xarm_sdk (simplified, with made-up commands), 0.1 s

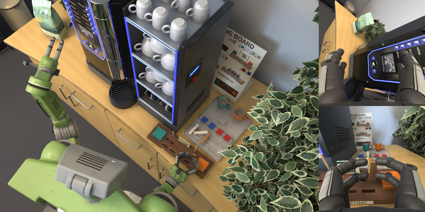R 431 -191 76, 98 -18 -3, -18 -98 -1, 15, tips 18 -16 130, 18 15 131, -18 15 131, -18 -16 131. L 442 524 441, 74 50 -44, 60 -20 78, 126, tips 18 74 147, 18 -74 147, -18 -74 147, -18 74 147. Base. Camera -19 -275 1493, 39 23 -89, 47 -88 -2
right.set_servo_cartesian([431.4, -190.6, 75.9, -168.8, -88.3, -21.5])
right.set_gripper_position(101)
right.move_thumb(17.7, -15.8, 130.3)
right.move_index(18.4, 15.3, 130.9)
right.move_middle(-18.4, 15.2, 131.0)
right.move_ring(-18.4, -15.6, 130.8)
left.set_servo_cartesian([442.4, 523.9, 440.7, 119.5, -26.6, 109.7])
left.set_gripper_position(850)
left.move_thumb(18.4, 74.0, 146.6)
left.move_index(18.4, -74.1, 146.5)
left.move_middle(-18.4, -74.1, 146.5)
left.move_ring(-18.4, 74.1, 146.5)
base.move(0.0, 0.0, 0.0)

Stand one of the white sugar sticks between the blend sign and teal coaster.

right.set_servo_cartesian([436.4, -180.5, 96.3, -177.8, -81.9, -13.0])
right.set_gripper_position(103)
right.move_thumb(18.0, -15.4, 130.5)
right.move_index(18.4, 14.8, 131.0)
right.move_middle(-18.4, 15.3, 130.9)
right.move_ring(-18.4, -15.1, 130.8)
left.set_servo_cartesian([442.0, 523.8, 440.9, 119.5, -26.6, 109.7])
base.move(0.0, -0.1, 0.0)
